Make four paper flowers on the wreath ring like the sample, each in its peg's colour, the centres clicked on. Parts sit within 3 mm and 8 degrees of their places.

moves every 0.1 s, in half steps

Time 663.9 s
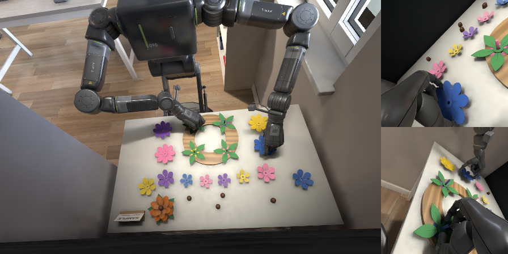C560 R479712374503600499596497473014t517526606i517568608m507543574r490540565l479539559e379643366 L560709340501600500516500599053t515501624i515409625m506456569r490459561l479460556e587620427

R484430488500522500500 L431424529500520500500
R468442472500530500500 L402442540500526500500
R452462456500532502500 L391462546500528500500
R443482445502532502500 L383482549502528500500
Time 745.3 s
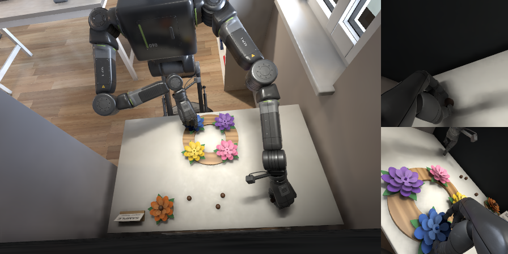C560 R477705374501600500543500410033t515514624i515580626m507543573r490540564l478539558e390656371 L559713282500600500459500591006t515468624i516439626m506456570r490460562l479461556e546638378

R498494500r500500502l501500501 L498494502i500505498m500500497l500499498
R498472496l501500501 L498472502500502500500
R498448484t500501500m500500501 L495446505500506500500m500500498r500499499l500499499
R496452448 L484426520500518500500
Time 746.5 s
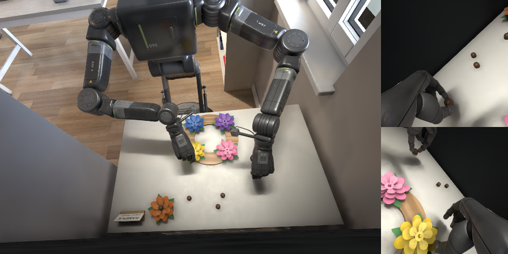C560 R474697325499600501542501409032t515514624i514580626m507543574r490540566l479539559e386641364 L538695308500600499513500599006t515468624i515439625m507456567r490458559l478460553e574627400

R492498376 L436498583502540500500
R492500376 L436498583502540500500e522488533
R493504380498502500500 L436500581502540500500e518488528
R493514384 L437500578500540502500
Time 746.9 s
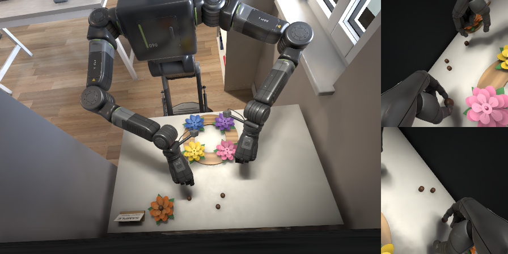C560 R473697301499600501541501409032t515514624i514580626m507543574r490540566l479539559e393637362 L526696323501600500538500592006t515468624i516439625m507456567r490458559l478460553e578625407

R494526392 L441504576500538502500
R494542416 L448514567502534502500
R497554442 L458522554502530500500
R498544472 L472520534500520500500t500495498
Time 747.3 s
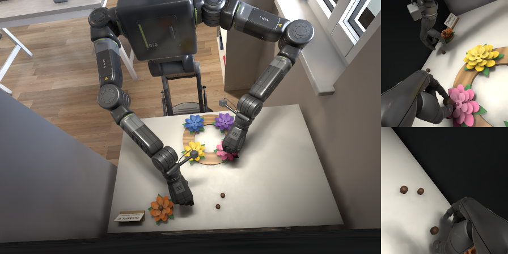C560 R472706285499600501541501409032t515514624i514580626m507544574r490540566l479539559e409638363 L517699335501600500558500582006t515468624i516439625m507456567r490458559l478460553e580625410

R499524492 L486508516500510500500
hold
R499500504
hold
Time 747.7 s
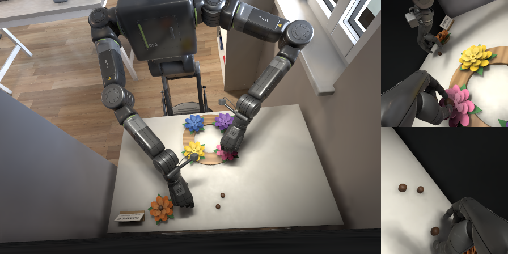C560 R472708284499600500541500409032t515514624i514580626m507544574r490540566l479539559e412639364 L516699336500600500560500580006t515468624i516439625m507456567r490458559l478460553e580626410

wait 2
L498498502
hold
R499496504
hold
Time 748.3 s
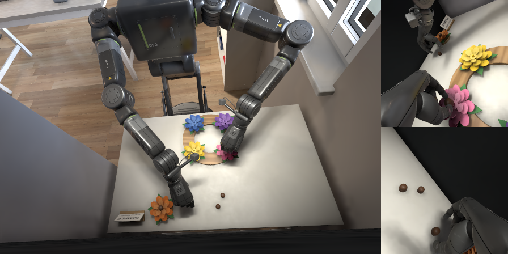C560 R472708284499600500541500409032t515514624i514580626m507544574r490540566l479539559e412639364 L516700336500600500560500580006t515468624i516439625m507456567r490458559l478460553e580626411

hold
R498498502
hold
L498500502t500492498i501508498
L496504502t500486496i502513496m500500499r500500499
L496508500t501483495i503516495m500500498r500499498l500499499
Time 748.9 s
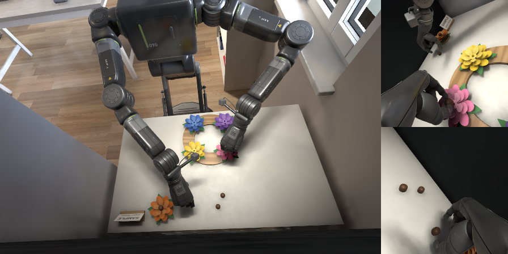C560 R472708284499600500541500409032t515514624i514580626m507544574r490540566l479539559e412639364 L516700336500600500560500580005t514467624i516440625m507456566r490458559l478460553e580626411

L496512500m500499497l500499498
L498516502i503516494r500499498
L498516502
L500516502t502492497i501508497
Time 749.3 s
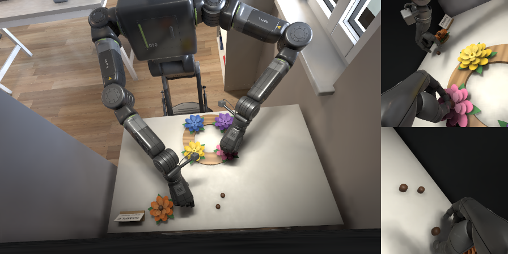C560 R472707285499600500541500409032t515514624i514580626m507544574r490540566l479539559e412639364 L516702336500600500560500580000t515461622i518448623m507455563r490457557l478459551e579627410

L500520504t501498500i499501500
L500524504t501500500i499499501m500501502r500500502l501501502
Lm500501503r500501503
L502522504
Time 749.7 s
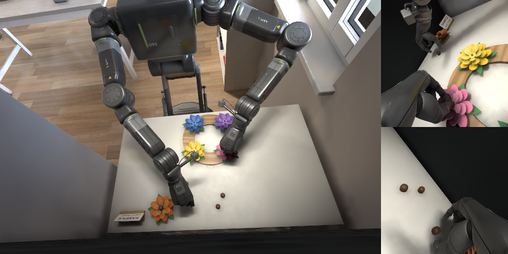C560 R472707285499600500541500409032t515514624i514580626m507544574r490540566l479539559e413639364 L516702336500600499560501580000t514461622i517448623m507456566r490458559l478460553e579628410

L502516504m500500503r500501502l501500502
L502510504
L502506504
L500504504
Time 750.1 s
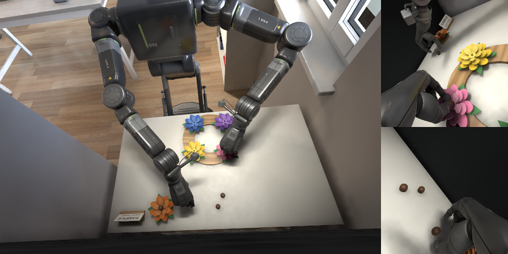C560 R472708285499600500541500409032t515514624i514580626m507544574r490540566l479539559e413639364 L516702336500600500560500580000t515461622i517447623m507456568r490459560l479459555e579627410

hold
L500504504
Lm500500501r500500501
hold
Rt500502500i500498500
R498508502500502498500t500507500i500494500
R498520502t500505500
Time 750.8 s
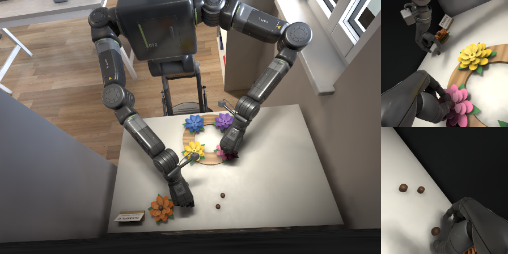C560 R472708284500600500540500409029t515516624i514578626m507544574r490540566l479539559e412639364 L516702336500600500560500580000t515461622i517447624m507456569r490459561l479459555e579627410

R498528502t500504500i500493500
R498526502t500504500i500494500
R496516500
Rt500504500
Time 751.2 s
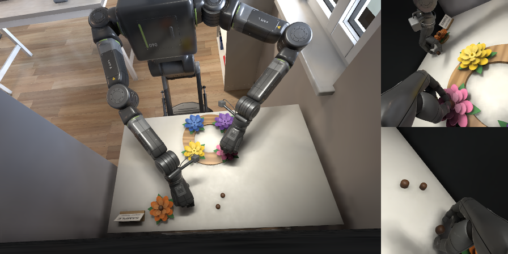C560 R472713285500600500540500408020t515522624i515570626m507543574r490540566l479539559e416641366 L516702336500600500560500580000t515461622i517447624m507456569r490459561l479459555e579627410

Rt501503499i501495499m500500499r500500499
R498498502t500502500i500499500m499500500r499500500
hold
Ri500502500
hold
R498498500
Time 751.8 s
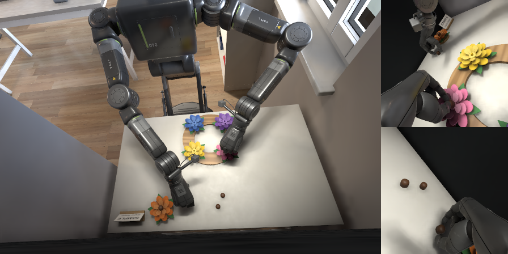C560 R472713285500600500540500408017t515524624i515569626m506544574r490540566l479539559e416641366 L516702336500600500560500580000t515461622i517447624m507456569r490459561l479459555e579627410

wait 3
L498498502500500500500
hold
hold
Lt501497500i500502499
Lt500498500i500501499
Li500501500r500500499
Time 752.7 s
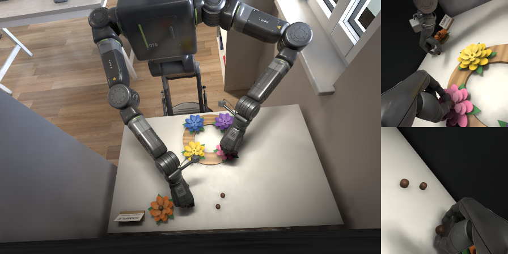C560 R472713284500600500540500408017t515524625i515569625m506544574r490540566l479539559e416641366 L516702336500600500560500580000t515460622i517447623m507456569r490459561l479459555e579627410

Lt501499500
L498498500
Rt500503500i500498500 Lt501499500r500500501
Rt500508500i500492500 Lt501502500i500497500m500501501l500501501
Rt500509500i500490500 Lt500509501i499490501m500500502r500500502l500500502
Rt500505499i500495499m500500499r500500499l500500499 Lt500514502i498485502r500500502l500500503
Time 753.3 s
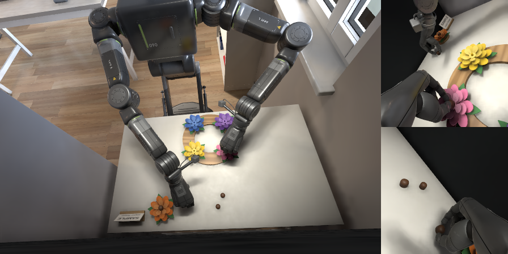C560 R472713284500600500540500408008t515530625i516563626m506543574r490540566l479539559e416641366 L516702336500600500560500580000t515462623i517444624m507456570r490459562l479460556e579627410

Rt500501500i500498500m501500500r501500500l500500501 Lt500514502i499486502m500500502r500500502l500500503
Rt500504499i500496499l500499500 Li499492501m500500502r500500502
Rt501506499i501494499m500500497r500501498l500500498 Lm499500502r500500502
Rr500500497l501500497 Lm499500502l500501501
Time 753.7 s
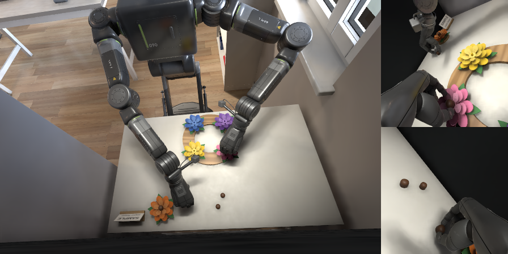C560 R472713284500600500540500408006t515531625i515562626m507544574r490540565l479539559e416641366 L516702336500600500560500580017t515475625i515431626m507456572r490459564l478460559e579627410

Rt500506498i501494498m500500497 Lr500501501
Rm500500497r500500497l501501498 Lm500500502r500501501
R498494502m500500497r500500497l500500498 L498496502
R498474502m500500497 L498488502
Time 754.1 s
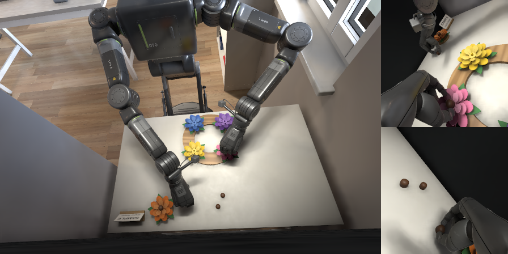C560 R472713284500600500540500408006t515532624i516561625m506544569r490540562l479540556e416641366 L516702336500600500560500580018t515476625i515431626m506456574r490460566l478461559e579627410

R499448506500498500500m500500497r500501498l500501498 L500476502
R499428524500490500500 L499468492500494500500
R500422548500484500500 L495464478500490500500
R502434576500478500500 L489470461500484500500
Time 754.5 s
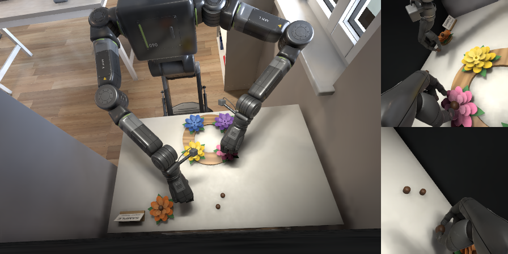C560 R473702288500600500545500411006t515532624i516561625m506544567r490541560l479541554e404637362 L516697334500600500557500582018t515476625i515431626m506456574r490460566l478461559e579626410

R504452598502476500500 L487482445500478498500
R506470612502476500500 L488494435500474498500
R507484618502476500500 L487498429500474500500
R507492618502476500500e447512509 L487498431500474500500
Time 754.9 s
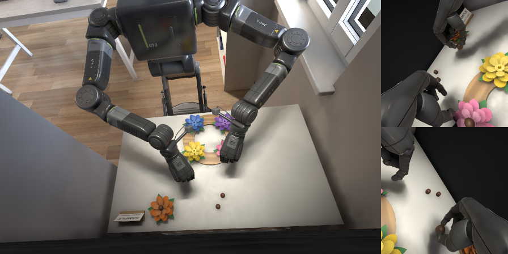C560 R474695308500600499558499418006t515532624i516561625m506544567r490541560l479541554e388635361 L514695322500600500544500590018t515476625i515431626m506456574r490460566l478461559e574628402

R507498622502474500500 L487498431500474500500
R507498620502474500500 L485496431498474500500e457508449
R507498620500474500500 L485498431498474498500
R507500620500476500500 L485502431500474498500
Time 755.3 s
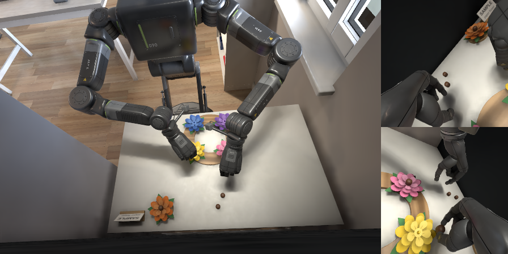C560 R475695330500600499571500429006t515532624i516561625m506544567r490541560l479541554e380637363 L511696308500600501527500596018t515476625i515431626m506456574r490460566l478461559e566630392

R507500620502476500500 L488506433500474498500
R508498616502476500500 L488510433498476500500
R507498616502476502500 L488518435498476500500
R507502618500476502500 L489528441498474500500
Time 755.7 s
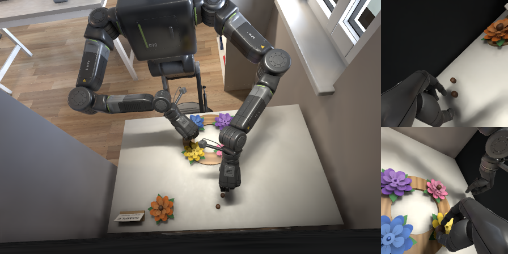C560 R477695353500600500581500441006t515532624i516561625m506544567r490541560l479541554e378640365 L509698295500600501511499599018t515476625i515431626m506456574r490460566l478461559e556633383

R507506616500476500500 L490534451500476498500
R507516602500478500500 L492538467500478498500
R503526574502482500500t501506499r499501499 L496538480498482498500
R502524544502488500500 L497528492
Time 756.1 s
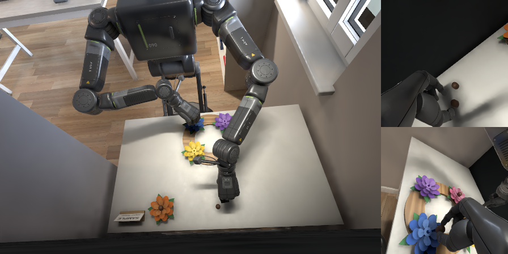C560 R478698372500600500589500453006t515532624i516561625m506544567r490541560l479541554e379644366 L508706287500600501496499600018t515476625i515431626m506456574r490460566l478461559e546638378

R501514520 L498512498498496500500
R501502506500498500500 L498500502500498500500
hold
hold
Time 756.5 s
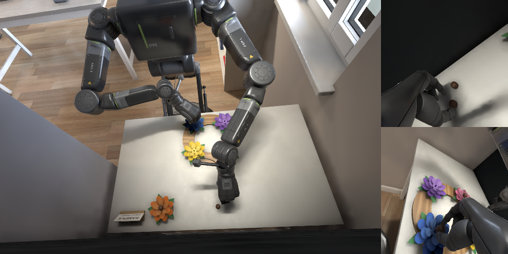C560 R478700374500600500590500456006t515532624i516561625m506544567r490542559l479541554e380645367 L508707287500600501493499600018t515476625i515431626m506456574r490460566l478461559e544639378

R498504500t501508498i501493498
R498510500t502514496i502488496
R498516502t502518494i502483494m500501498r500500499l500500499
R498516502i503483494r500501498l500501498
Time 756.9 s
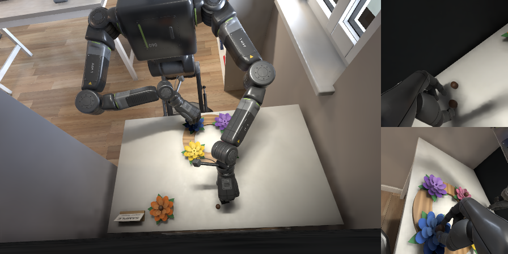C560 R478702374500600500590500456004t515533624i515561625m507544566r490542559l478541553e380646367 L508707287500600501494499600018t515476625i515431626m506456574r490460566l478461559e544639378

R498516502m500500497
R500514502m500500498r500501498l500501498 L500496500
R500514502
R498514502
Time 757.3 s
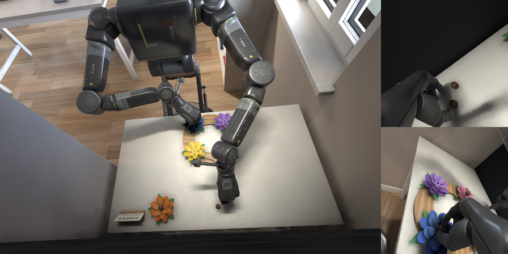C560 R478704374500600500590500456005t515532624i516560625m507545563r490543556l478542551e380647368 L508707287500600501493499600018t515476625i515431626m506456574r490460566l478461559e544639378

R498514500 L498498502
R498510500
R498504502e499510504
R498498502 Le502492498
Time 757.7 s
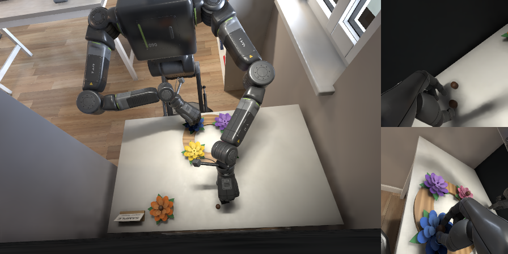C560 R478704374500600500590500456005t515532624i516560625m507545563r490543556l478542551e379648368 L508707287500600501494499600018t515476625i515431626m506456574r490460566l478461559e544639378

R498494502
R498492502
hold
hold
hold
